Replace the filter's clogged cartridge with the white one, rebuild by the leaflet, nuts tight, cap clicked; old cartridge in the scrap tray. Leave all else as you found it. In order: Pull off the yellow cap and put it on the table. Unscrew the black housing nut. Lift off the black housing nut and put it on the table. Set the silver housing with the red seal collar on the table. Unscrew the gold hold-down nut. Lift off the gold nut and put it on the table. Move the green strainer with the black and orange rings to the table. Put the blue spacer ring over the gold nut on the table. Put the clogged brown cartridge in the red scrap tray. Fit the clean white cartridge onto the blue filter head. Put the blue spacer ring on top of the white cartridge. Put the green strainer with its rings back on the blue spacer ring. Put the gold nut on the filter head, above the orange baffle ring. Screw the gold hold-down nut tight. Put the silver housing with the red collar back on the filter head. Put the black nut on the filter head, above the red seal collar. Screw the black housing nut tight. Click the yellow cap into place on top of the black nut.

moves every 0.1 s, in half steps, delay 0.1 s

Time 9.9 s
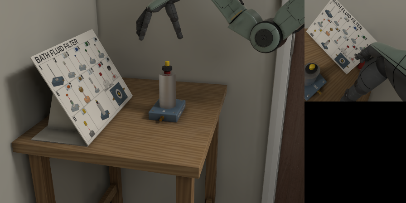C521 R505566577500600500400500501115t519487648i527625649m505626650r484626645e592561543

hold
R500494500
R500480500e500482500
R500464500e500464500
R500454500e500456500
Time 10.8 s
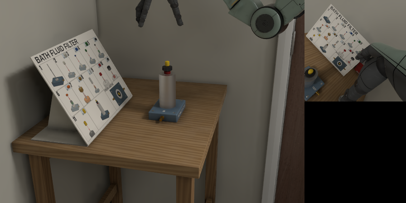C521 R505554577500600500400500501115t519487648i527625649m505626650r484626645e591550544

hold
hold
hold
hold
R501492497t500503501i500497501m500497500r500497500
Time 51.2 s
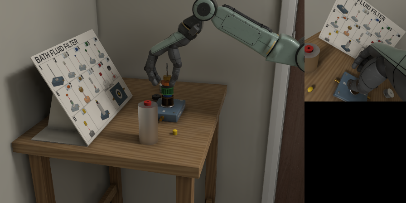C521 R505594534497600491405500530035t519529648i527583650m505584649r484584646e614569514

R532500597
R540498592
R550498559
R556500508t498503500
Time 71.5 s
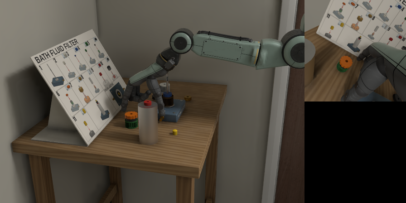C521 R489618531497599490405500531081t519489648i520624648m508553596r486548586e605565514

Rr500500498
Rr500500499
hold
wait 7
R503478503498500501500t500506502i500493502
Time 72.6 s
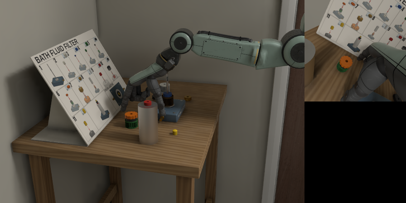C521 R489618531497599490405500531082t519487647i519625648m508553590r487548580e605565514

R509454507496500501500t500510502i500490502
R519434517494500500500t500512501i500488501
R530422526490500501500t500511500i500489500
R539416533486500503500t500509499i500490499
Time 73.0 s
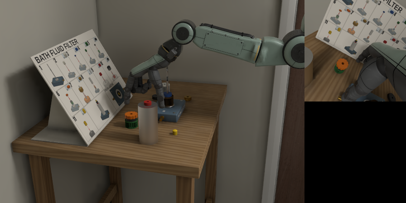C521 R491609533496599488405500531067t519497649i520614650m508553590r487548580e606566515

R545416539484498503500t500509500i500490499
R549418542482498504500t500508498i500490493
R551426544482500504500t500509493i500490488
R546444541484500503500t502511485i502491484
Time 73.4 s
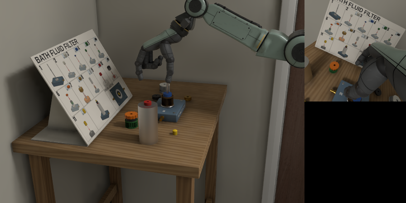C521 R500591541492597477405499530048t519509649i520600648m508553590r487548580e610567520

R540464535486498503500t502510482i502492488
R528492524490498501500t502508487i502497493
R515518514494500500500i501497498
R506546504t500501498i500500499
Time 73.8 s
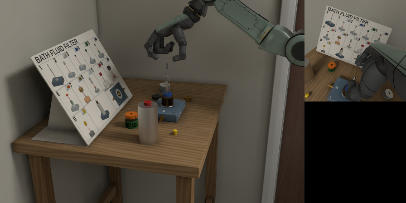C521 R509582548489594467405499530029t522523630i522588631m508553590r487548580e613567524

R500568500499500498500t500502499i500497499m500500498r500500498
R500586500t500500501i500498500m500499500r500500499
R500594500t500499500m500500501
R500584500t500503500i500496500m500500499r500500499
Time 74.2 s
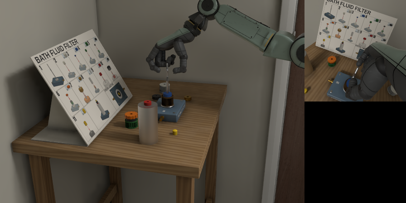C521 R510596548490593466405501530025t522525628i522586630m508552589r487548579e617569522

R502566499t500502500i500500501m500501500r500500501
R502546499i500501500
R500526500i500499500m500500501
R500512500t500504500i501494500
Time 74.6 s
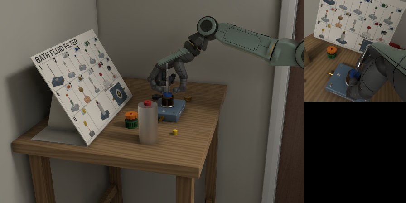C521 R510612548490593466405501530023t522527629i522585631m508553589r487548579e620570521

R500506500t500507500i501491500
Rt500510500i501490500
R500502500t500509500i500495500
Rt500497499i500499499
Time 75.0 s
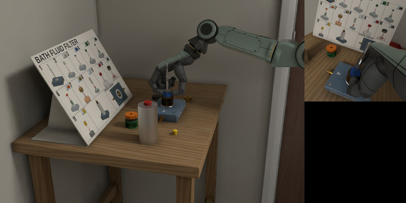C521 R510614548490594466405500530014t522532629i523578631m508553590r487548580e620570521

Rt501500498i501496497m500500497r500501497
Rt501504497i502492496m500500496r500500496
Rt501507497i501493497
Rt500508497i501491497m500500496r500500497
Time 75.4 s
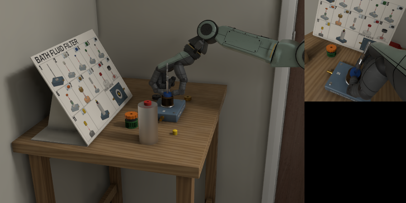C521 R510614548490594466405500530013t523532628i524576630m508553587r487549577e620570521

R500492500m500500496r500500497
R500480500m500500496r500500497
R500460500m500500496r500501497
R498440501m500500496r500501497
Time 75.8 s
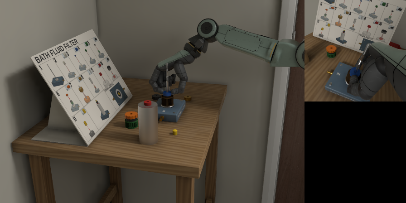C521 R510612548489594466405500530012t523534629i523577630m508553582r487548573e620570521

R500422500
R499406498m500501497r500501497
R497404499
R498414501
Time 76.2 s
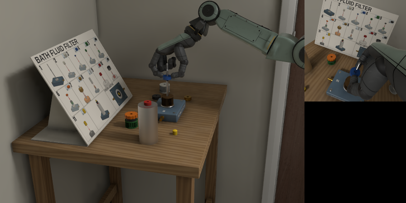C521 R510595548489594467405500531012t523534629i523577631m508553578r487550570e618569522

R501434504t500506497i502490496m500500499r500502498
R505456507
R510482516
R519510529500502500500
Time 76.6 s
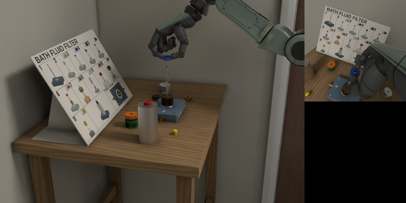C521 R510580549489594467405500531012t522534629i524577631m508554576r487552567e613567525

R528536543
R536554553500502500500
R539566556
R539574556500504500500
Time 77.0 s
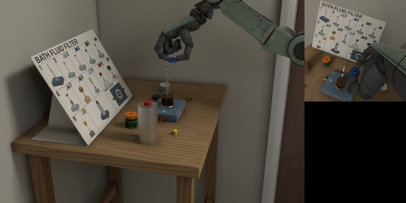C521 R516587558489594467405500532012t522534629i524577631m508554576r487552567e617568526

R538578555
R536580553500504500500
R532584548
R530586544502502499500
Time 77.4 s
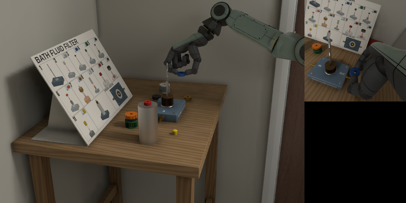C521 R524604570488593466406500534012t522534629i524577631m508554576r487552567e623570527

R523578536
R515566524502502499500
R508550512t500503499i501495498
R504532505t499500500i500499500
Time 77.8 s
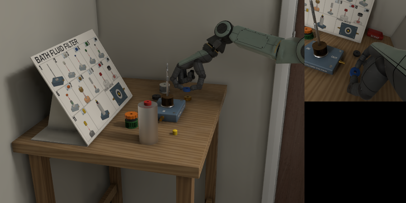C521 R529622578488593466406501535012t522534629i524577631m508554576r487552567e625570529

R500516500t500499500i500501500
R499506498
R502502499t500499499i500501499
Rt500498500
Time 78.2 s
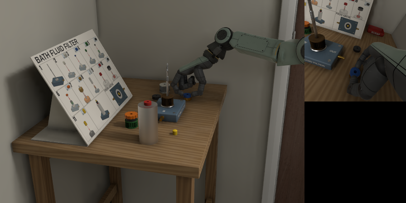C521 R530626579488594467406501535014t522533629i524579631m508554576r487552567e625570529

R500500500t500494500i499505500m500500501r500500501
Rt500491501i499509500m500499506r500498505
Rt500495500i499507500m500500507r500498506
Rt500500499i499503500m500500507r500499506
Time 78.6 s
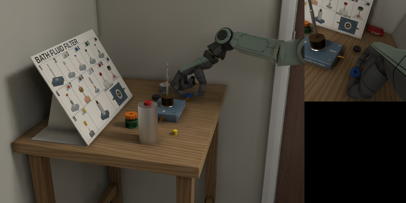C521 R530627579488594467406500535023t522527629i523584631m508553578r487551569e625570529

R500496500t500500499i500502500m500500507r500499506
R499480498t499497501i499504501m500499506r500499506
R495464493r500498505
R486456477m500500502
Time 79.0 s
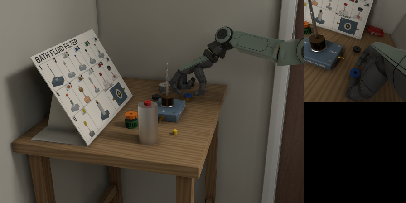C521 R530625579488594467406500535027t522524629i522589631m508553588r487549577e626570529

R474454461498498501500
R462456439498496501500
R453462427498496501500
R449470420498496501500
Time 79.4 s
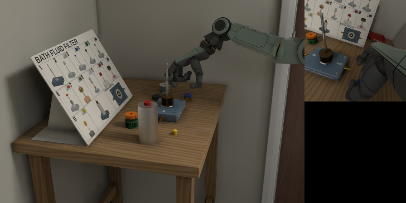C521 R524615570488593467406500534030t521522630i522591632m508553589r487548580e625570526

R447478421498496501500
R454490429498496501500
R463504443
R477518464499498503500
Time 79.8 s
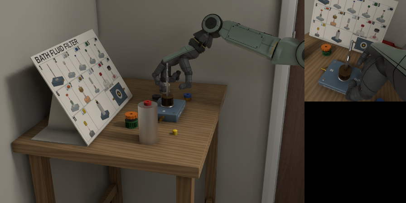C521 R513610553489593466405501531030t521522630i522591632m508553590r487548580e621570522

R490528482
R496528495
R500520500500500500500t501502499i501498499
R501512502t501505499i501494499
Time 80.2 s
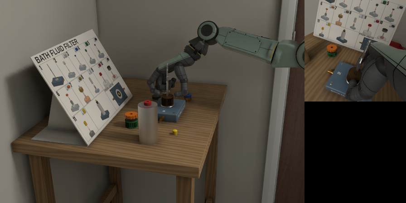C521 R510615548489593465405500530030t521522630i522591632m508553590r487548580e621570521

Rt501508499i501491499
R502502499t500510500i500495500
R500502500t500499500i500498500
Rt500499499i500498499m500500499r500501499
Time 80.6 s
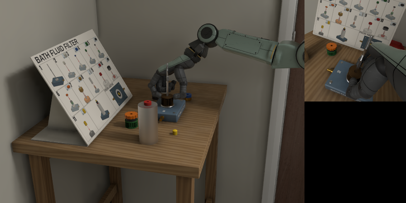C521 R510617548489593465405500530022t522528629i522585631m508553590r487548580e621570520

Rt501502498i501495498m500500497r500501497
Rt500505498i501494498m500500496r500500496
Rm500500496r500500496
R502496499t500506499i501494499m500500496r500500497
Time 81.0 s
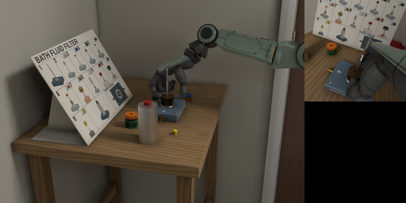C521 R510617548489593465405500530022t523527628i523583630m508553587r487549577e621570521

R500486500m500500496r500500497
R500470500i501494498m500500496r500500497
R500448500m500500496r500501497
R500428500m500500496r500501497
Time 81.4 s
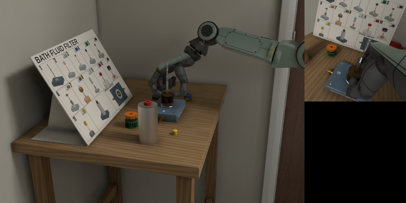C521 R510614548489593465405500530021t522528629i523583631m508553582r487549573e621570521

R500412500
R498402501m500501497r500501497
R497398499
R499400498
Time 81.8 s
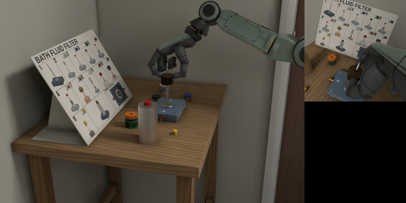C521 R510595548488593466405499531021t522528629i523583631m508553577r487550569e618569522

R500410500r500501499
R496424495
R487440481499494498500
R476458466499490498500
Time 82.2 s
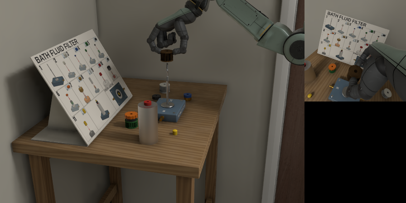C521 R510575548488593465405500531022t522528629i523583631m508554576r487551568e611566526

R466480452498488501500
R464496447498488501500
R475510458500492500500
R486516477500496500500
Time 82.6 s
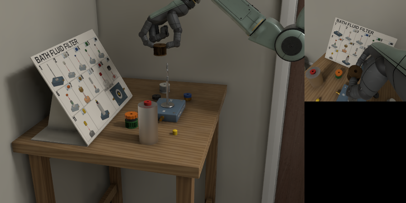C521 R503570538492593464403500523022t522528629i523583631m508554576r487551567e605563525

R495512493
hold
hold
hold
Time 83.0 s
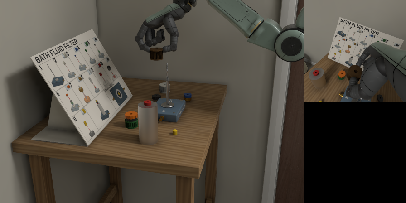C521 R501572535493593464402500521022t522528629i523583631m508554576r487551567e604563524

B501500499
B507500494
B516500485
B527499475
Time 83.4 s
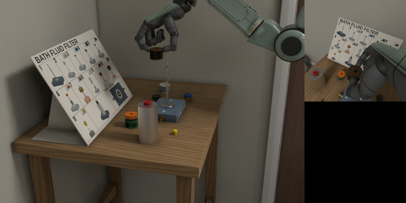C521 R501572536492593464402500522022t522528629i523583631m508554576r487551567e603564524

B537499465
B545498459
R497504503 B551498453
B555498451
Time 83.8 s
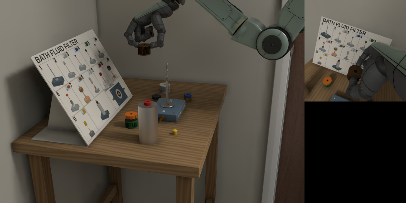C521 R489572554488593465405500531022t522528629i523583631m508554576r487551567e590564532

B557497449
B556497448
B552498453
B547498458
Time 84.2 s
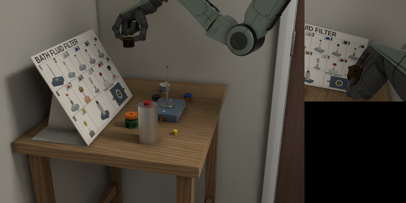C521 R474572584483593467411500546022t522528629i523583631m508554576r487551567e571564546

B540498463
B531499472
R503496497 B521499483
R500496494 B510500491
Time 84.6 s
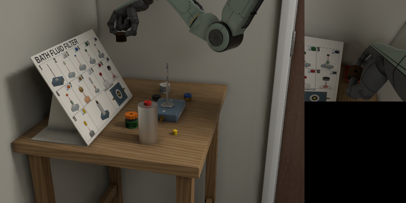C521 R467573607480593469417501556022t522528629i523583631m508554576r487551567e558563558

hold
hold
hold
hold
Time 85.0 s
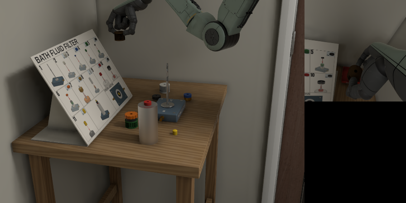C521 R466572609479593470418500557022t522528629i523583631m508554576r487551567e556563560

hold
hold
hold
R496498504500504500500
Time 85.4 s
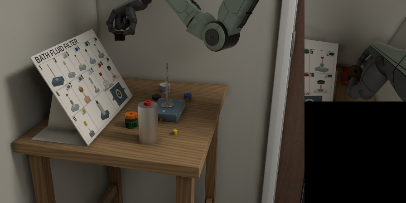C521 R465572610479593470418500557022t522528629i523583631m508554576r487551567e556564560

R487502512500506500500
R476520519500510500500
R469542525500516500500
R466562531501518501500
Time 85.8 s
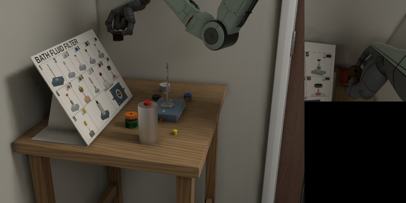C521 R463574612478593470421500561022t522528629i523583631m508554576r487551567e555563560

R463574533501520501500
R460582533501522501500
R460584533503522500500
R462586532503520500500
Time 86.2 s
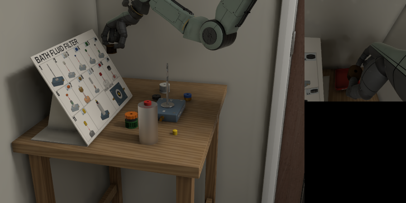C521 R454589620474593473430501572022t522528629i523583631m508554576r487551567e553562559

R463584531501520501500
R469578528503518503500
R475568523504514502500
R484550515503510500500
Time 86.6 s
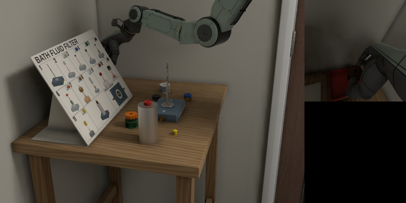C521 R446608627471593477441501581022t522528629i523583631m508554576r487551567e549560561

R491532508501506501500
R496516504501504501500
hold
hold
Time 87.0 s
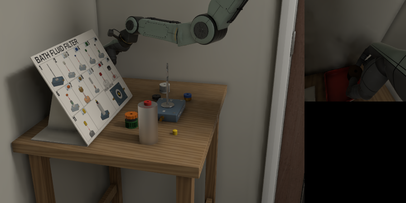C521 R443616629469593479445500583022t522528629i523583631m508554576r487551567e546558562

hold
R501512499
R503524497
R503530497
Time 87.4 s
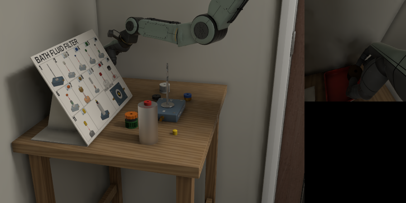C521 R443617629469593480445500584022t522528629i523583631m508554576r487551567e546558562

R501530499t501504499i501495499
R500522500t500501500i500498500
R500514500t500499500i500501500
hold
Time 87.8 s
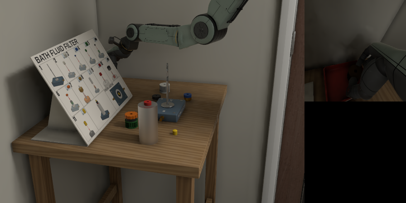C521 R444623629469593480445500583022t523528629i523584631m508554576r487551567e546558562

R500502500t500499499
Rt500499500i500501500
Rt499497500i499503500
R500500500t499494501i499506499m500499504r500499503
